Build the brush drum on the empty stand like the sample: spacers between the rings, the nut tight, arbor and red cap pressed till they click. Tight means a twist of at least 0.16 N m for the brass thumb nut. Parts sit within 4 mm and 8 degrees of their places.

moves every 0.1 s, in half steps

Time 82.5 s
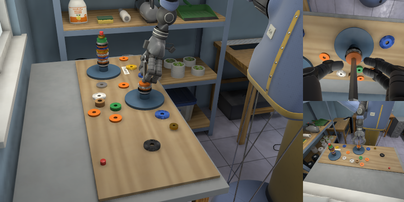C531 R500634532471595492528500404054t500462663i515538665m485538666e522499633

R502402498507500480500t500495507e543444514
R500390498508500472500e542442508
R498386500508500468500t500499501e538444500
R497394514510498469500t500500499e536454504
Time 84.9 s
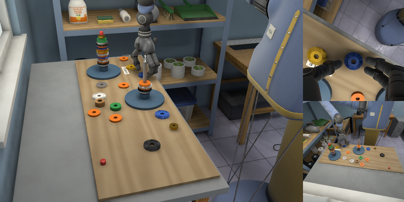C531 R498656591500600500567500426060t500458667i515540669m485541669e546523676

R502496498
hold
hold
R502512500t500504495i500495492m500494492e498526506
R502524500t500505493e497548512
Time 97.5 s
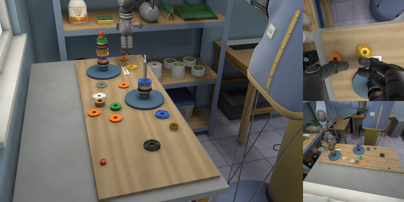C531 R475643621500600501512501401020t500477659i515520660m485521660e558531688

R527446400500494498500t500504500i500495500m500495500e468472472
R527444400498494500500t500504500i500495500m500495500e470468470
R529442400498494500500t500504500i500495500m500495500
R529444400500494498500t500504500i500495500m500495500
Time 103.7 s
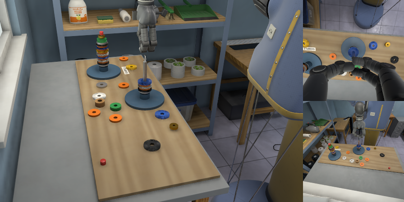C531 R500606532500600500529500404000t500491658i515506660m485505660e529487633

R496478532502502500500t500496501i500504501m500504501
R487488563500504500500t500485503i500516503m500517503e531508552
R479506589500504500500t500475504i500525502m500524502e536522572
R476522605500506500500t500476502i500525502m500525502e536536582
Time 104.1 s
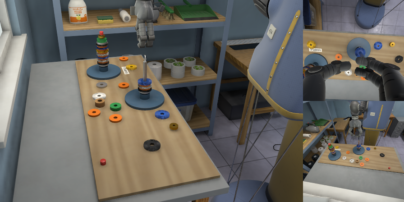C531 R496604544500600500527500404018t500478661i515519662m485519662e535489643

R474532606502506500500m500517500e530544578
R473538602502506502500i500509500e530546572
R473540600502506502500e532546568
R475542599502508502500e532546564
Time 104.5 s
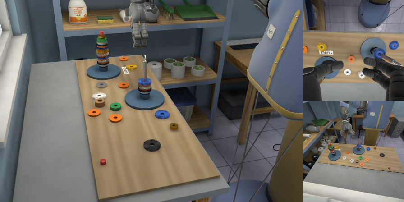C531 R490612566500600499523499403050t500463661i515536662m485535662e542498659

R475544599502508500500e531548562
R475546599502506502500e531550558
R475546601502506502500e533550556
R475546601502506502500e533548552
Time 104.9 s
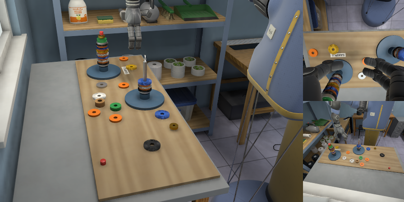C531 R484622588500600500518500402051t500462661i515536662m485536662e548507671

R475544597500506502500e531546546
R473544598502506502500e530544544
R473544600502506502500e528542539
R473546600502506502500e528542537
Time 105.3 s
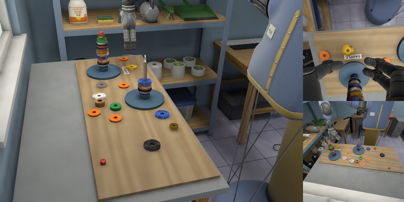C531 R478632609500600500514500401051t500462661i515536662m485536662e555516680

R475546599502506500500e526542535
R475544599502506502500e522540529
R473544598502506502500e520552529
R477550587502506502500e513564527
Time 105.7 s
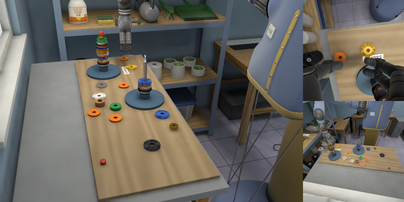C531 R472642630501600500510500400051t500462661i515536662m485536662e560525687

R482560573502506502500e507554520
R488556545e501534510
R495546514e494532504
R502526500e494536504
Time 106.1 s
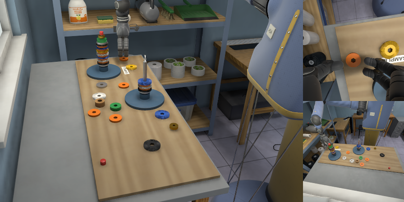C531 R469655641500600500507500400051t500462661i515536662m485536662e560533690

R502510498e500526506
Re500516504
hold
hold
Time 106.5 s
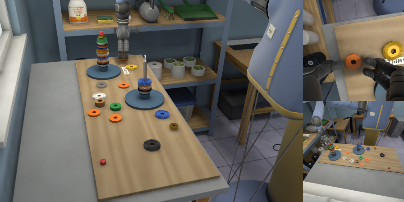C531 R469656641500600500507500400051t500462661i515536662m485536662e560537691

hold
hold
R504510498t500505498i500496498m500496498
R504520498t500506498i500495498m500495498
R504520500t500505498i500495498
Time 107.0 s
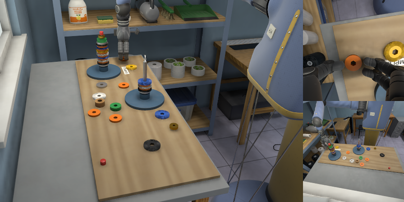C531 R470659641500600501507501400044t500466660i515533661m485533661e560538691

R502510500t500502499i500497499m500495499
Rt500504500i500495500m500495500
Rt500502500i500495500m500495500
R502498496t500501500i500495500m500500499
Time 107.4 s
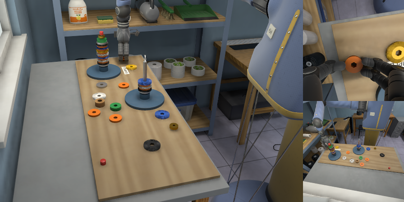C531 R470661641500600501507501400038t500468659i515529661m485529661e560538691

Rt500502499i500499499m500498499
R502498498t500504499i500498499m500498499
R502492498i500499499
R504482498t500504499
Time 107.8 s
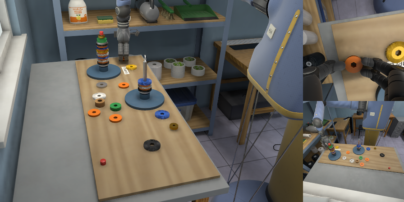C531 R470660641500600501507501400038t500468659i515529660m485529660e560538691

R505466490i500498499m500497499
R509450477t500505498i500496498m500495498e500482496
R515444447500496500500e493474490
R522442419500494500500e483472483
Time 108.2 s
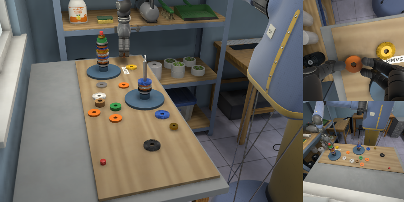C531 R471652636499600500508500400038t500469659i515529660m485529660e560535690

R527442402500494498500e477472479
R529442400500494498500t500507497i500495498m500494498e473470475
R527444400500494498500e471470474
R529444400500494498500e470466472
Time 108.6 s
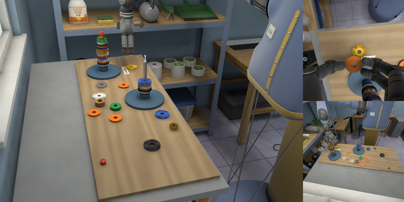C531 R476641616500600501512501401038t500469659i515529660m485529660e556528685

R529444398498494498500t500508497i500494498m500493498e468466468
R529444398498494500500e468464464
R527444400498494500500t500509496i500493498m500492497
R527444400500494498500e466458458
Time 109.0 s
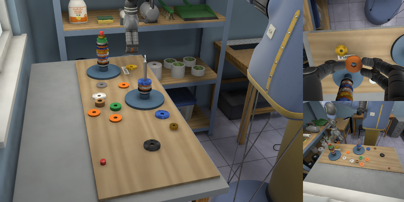C531 R482630595499600501517501401038t500469659i515529660m485529660e549520678

R529444398500494498500t500511495i500492497m500491496e467434444
R529444398500494498500e471428441
R527442400498494500500e473442443
R527444400498494498500e471456447
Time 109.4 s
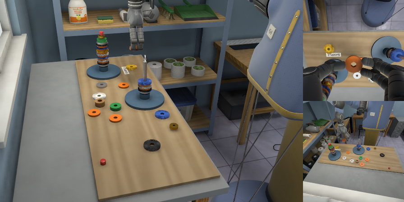C531 R488618575499600501521501402038t500469659i515529660m485529660e542505665

R529446400498494498500e469460444
R529448398498494498500e469462440
R528450396498494500500e476444429
R528456394500494500500e482432419
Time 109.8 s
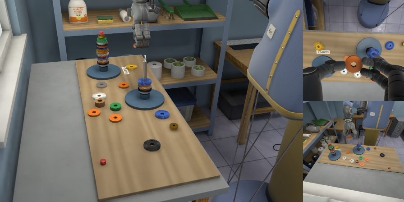C531 R494608554500600500525500403038t500469659i515529660m485529660e537495651

R528466396500494500500e480444421
R527476402498494498500e474470433
R520494427e474492455
R513508453498498498500
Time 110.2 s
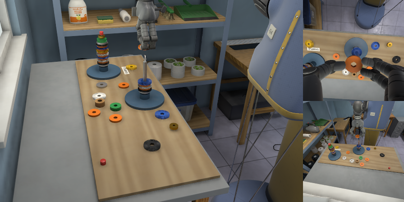C531 R499603535500600501528501404038t500469659i515529660m485529660e532485634

R509512477498498500500
R504506492
hold
hold
